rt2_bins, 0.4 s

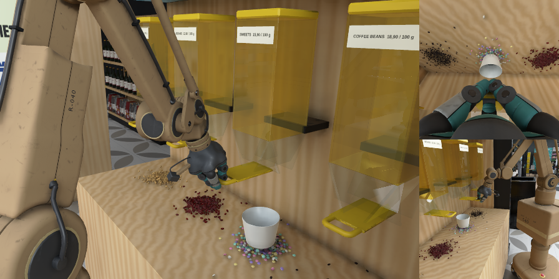R 518 -179 991, 25 -31 -92, 95 28 17, 0, tips 0 -8 118, 7 4 119, -14 8 122. Camera -282 -274 1361, 94 13 -30, 14 -99 1

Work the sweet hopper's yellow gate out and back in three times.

0 152 103 128 128 128 128 226 128 128 128 128 128 128 127 128 129
